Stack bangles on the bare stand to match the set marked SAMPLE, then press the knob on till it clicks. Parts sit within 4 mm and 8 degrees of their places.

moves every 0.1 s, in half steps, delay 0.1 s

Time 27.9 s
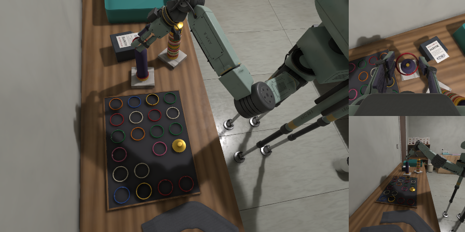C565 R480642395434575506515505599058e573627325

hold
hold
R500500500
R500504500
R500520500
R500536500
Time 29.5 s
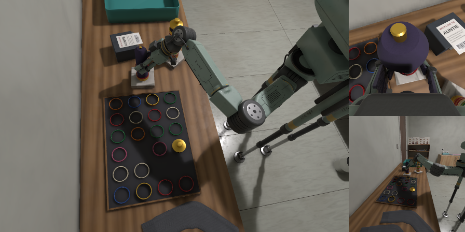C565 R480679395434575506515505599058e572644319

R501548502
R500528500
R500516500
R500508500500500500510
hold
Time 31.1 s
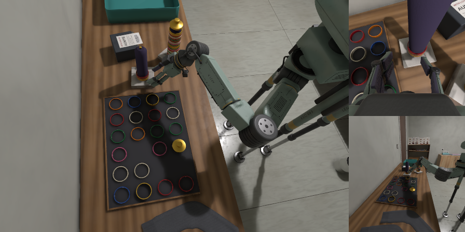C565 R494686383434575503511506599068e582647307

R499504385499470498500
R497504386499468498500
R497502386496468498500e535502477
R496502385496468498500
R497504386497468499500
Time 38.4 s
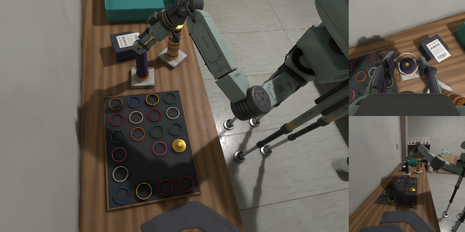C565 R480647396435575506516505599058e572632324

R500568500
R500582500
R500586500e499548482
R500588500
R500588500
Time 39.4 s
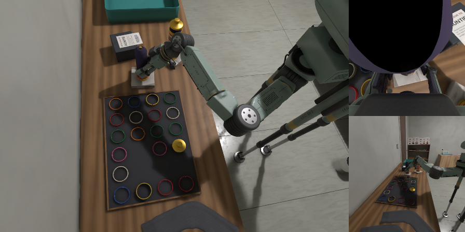C565 R480685395435575506516505599058e571650318

hold
R500500500
hold
hold
hold
R521494497
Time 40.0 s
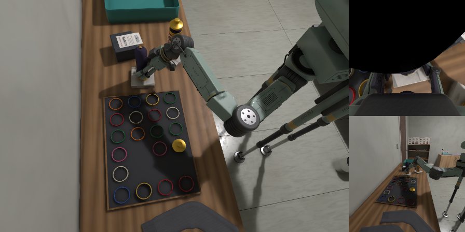C565 R480687395435575506516505599068e571651318

R544490493e521502476
R564486479
R574488464500496500500
R572494445499484498500
R562502427497472499500
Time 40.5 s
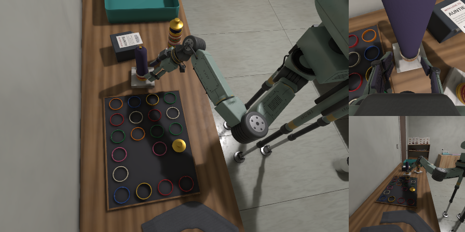C565 R493684391434575506515505599068e579650310

R550506418497466499500
R546508416498464497500e541494472
R544508417498462497500e537494476
R543508418496462498500e535492480
R542506416496462498500e536494479
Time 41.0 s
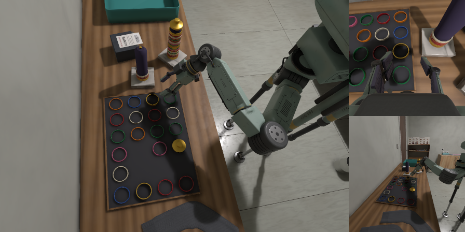C565 R507686370436576485484507599068e591648301

R543506415496462498500
R543506415496462498500
R542506416498464497500
R541506419498468497500
R539506427498476497500e546502480
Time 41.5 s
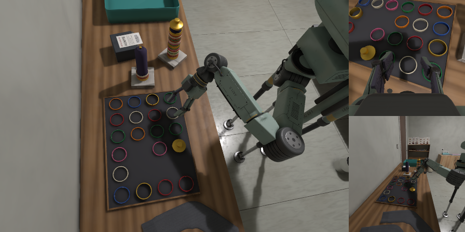C565 R518687347447576463452509587068e602646295

R529504446499486498500e541506483
R516502468e530508488
R509500483
R504500491
hold
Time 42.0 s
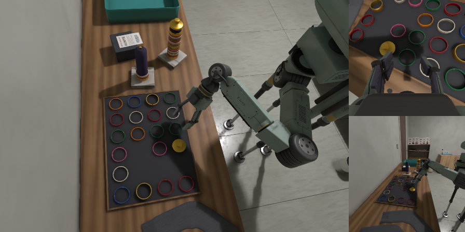C565 R525688334452576457443510581068e612647291

hold
hold
R491508492
R480518486
R474530483
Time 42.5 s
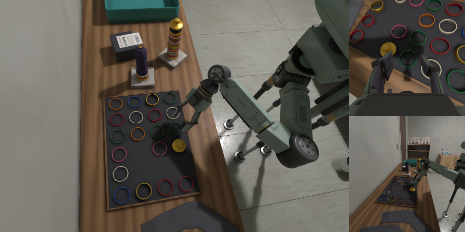C565 R523689332452576456443511581068e612647291

R476538482
R484534488
R494526497
R501516502
R501510502
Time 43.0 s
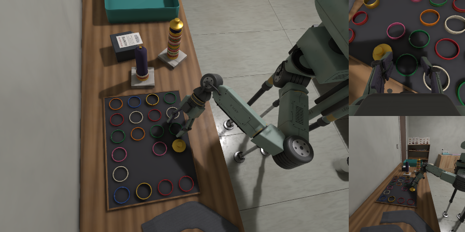C565 R519698329452576456443511581068e611651291

R500504500
hold
R500500500500500500488
hold
hold
hold
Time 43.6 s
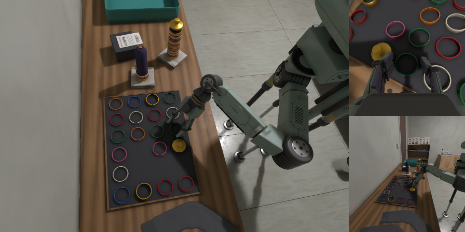C565 R519698329452576456443511581064e611652291

hold
hold
R498480501
R497454506
R487430521500504500500e481472511
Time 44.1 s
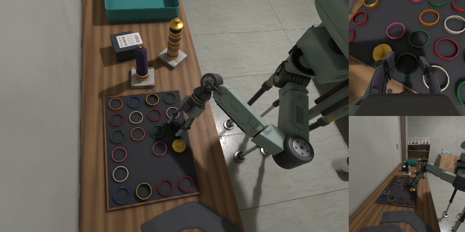C565 R519695330452576456443511581059e611651291

R476418542500510500500
R466420557501520502500
R458422568501528502500
R456430572501530502500
R453432575501532502500e458482524
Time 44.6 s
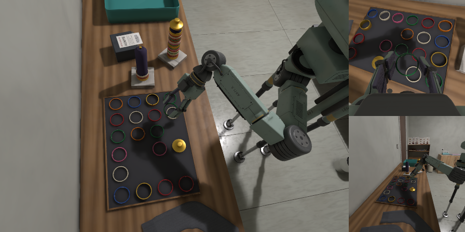C565 R511674344445576466457510590059e603641296

R453436575502534503500
R453436575504534502500
R453436575503532501500
R453434578502532503500
R453436575502532503500
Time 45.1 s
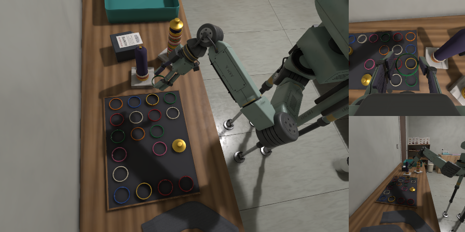C565 R498656365437576486487508599059e591635304

R455438574503532501500e454490540
R453440578503530501500e449490548
R451450579504526502500
R451464579502518503500
R458486568
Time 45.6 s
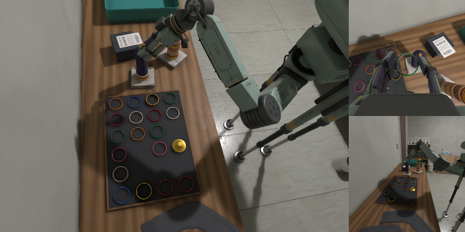C565 R485640387435576505514505599059e578631317

R471504546501502502500
R485514522
R494514506
R498510501
R500506500
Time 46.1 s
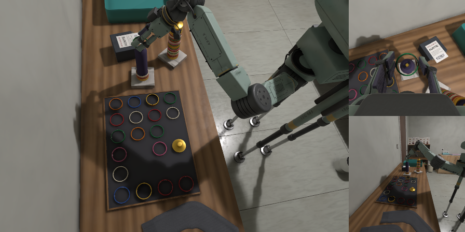C565 R480642396435575507516505599059e572630326

hold
hold
hold
R499522498
R499542498
R499554498
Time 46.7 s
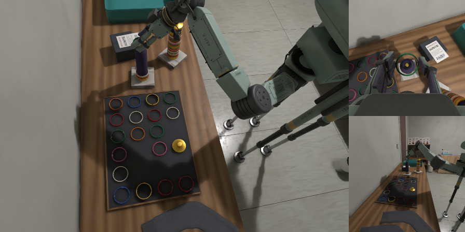C565 R480644396434575507516505599059e572631325

R503556501
R502566499e496536486
R499578498e495544487
R498588501e498544485
R500588500e499542487
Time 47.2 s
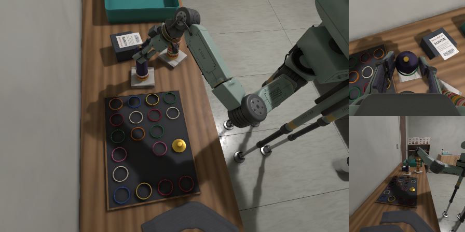C565 R480661395434575506515505599059e571640321

R502580499e498542489
R502576499
R500556500
R500536500
R500518500
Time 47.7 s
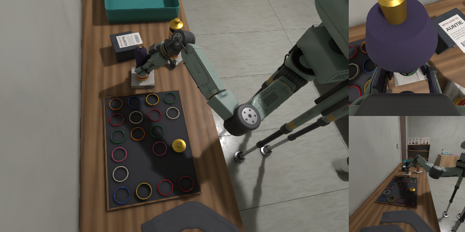C565 R480682395434575507516505599059e571650318

R500510500499500498509
hold
hold
hold
hold
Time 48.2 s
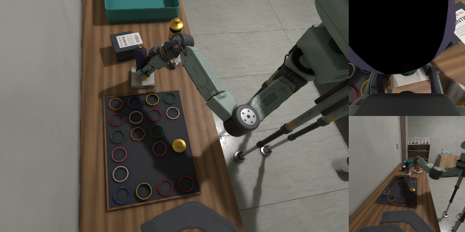C565 R480685395435576506516505599068e571651318

hold
R520496498
R540492493
R560486484
R572488473500502500500
R573496451498506501500e564508443
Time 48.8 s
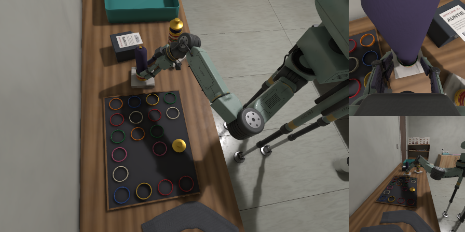C565 R488683394435575506516505599068e575650314

R567504432497512499500e581520433
R561510421496514498500e589524435
R554512418496516498500
R552514415497518499500
R551514413497518499500
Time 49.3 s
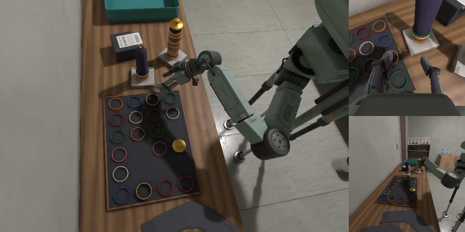C565 R505684375435575511526508596068e597654296

R552512415495516499500
R551512420495516499500
R545510426497514499500
R537506440500508500500e573528490
R526504457499504498500e550520494
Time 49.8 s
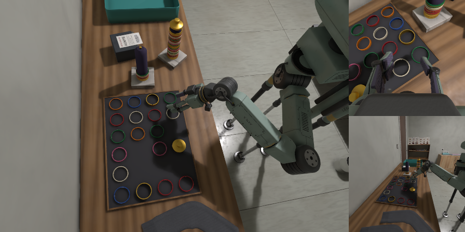C565 R519687353437576519540511591068e626662287

R515502473e526510497
R507502484
R503502494
hold
hold
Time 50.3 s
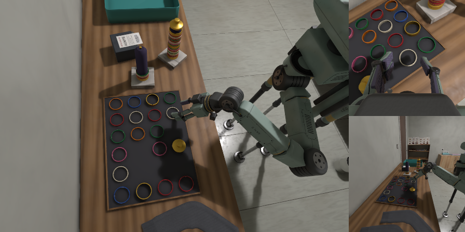C565 R523688346438576519542511590068e634665286

R500500500
hold
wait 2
R489508504
R475518509
R470530512
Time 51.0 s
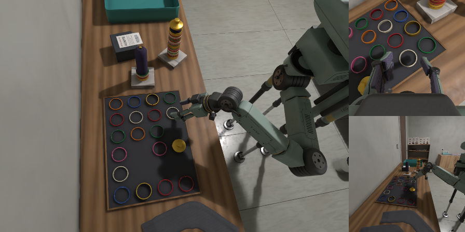C565 R521689346438576519542511590068e633665286

R472538511
R482534508
R493526504501500502500
R500518500
R502510499
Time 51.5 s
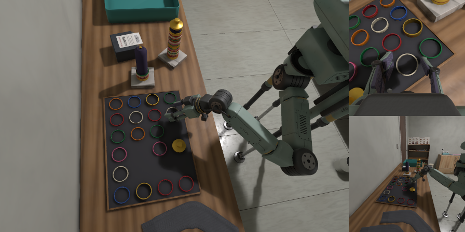C565 R516697348438576520542511590068e627669287

hold
hold
R500500500500500500489
hold
hold
hold
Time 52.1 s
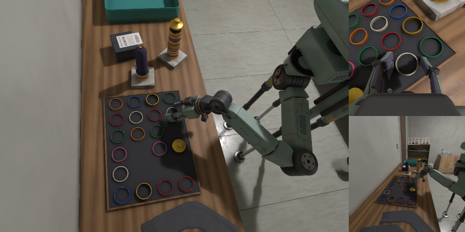C565 R517698348438576520542511590064e628670286

hold
hold
R500478500
R496452505
R485428518500498500500
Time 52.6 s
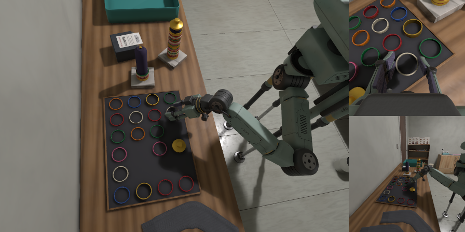C565 R517695348438576520542511590058e628669286

R473414534500494500500
R465412543502490499500
R458416552503488501500
R456420555503488501500
R453420559503488501500
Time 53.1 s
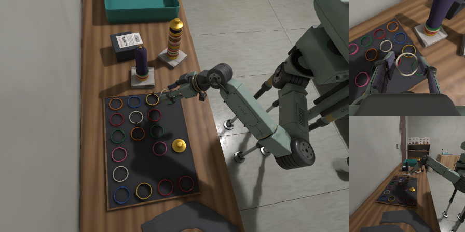C565 R508672360437576516535510593058e613652290

R453422562503486501500e423438547
R452426560503486501500
R452426560503486501500
R451424563504486502500
R449430564504488502500e430464568
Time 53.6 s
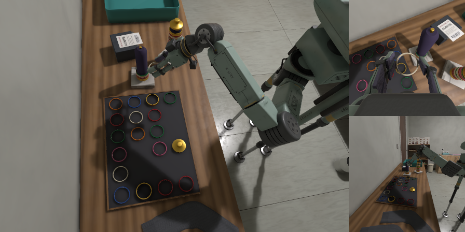C565 R495651377436576510522507597058e593634304

R446438566503490501500e423482574
R447460568501492502500e433486573
R453482562e442498563
R467502542e457518538
R481516520e477522516
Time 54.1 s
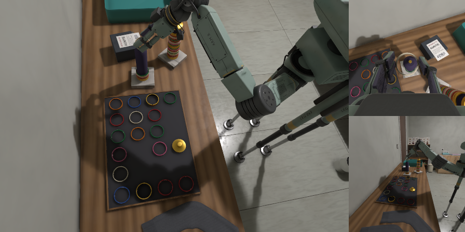C565 R482639394435576506516505599058e574628324

R492516507e490518503
R498508501
hold
R501502497
hold
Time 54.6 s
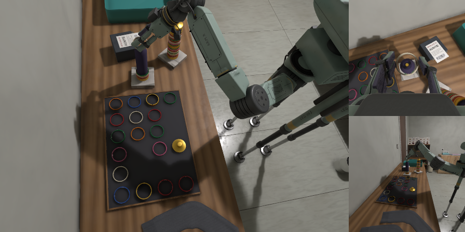C565 R480642396434575506516506599058e571632326

hold
R500520500
R500540500
R499550498
R500554500502500499500
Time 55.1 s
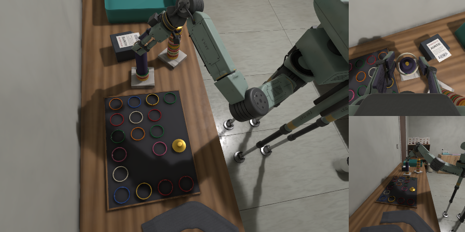C565 R480648395434575506516506599058e571634325

R500564500
R500576500
R500582500
R500582500
R500580500
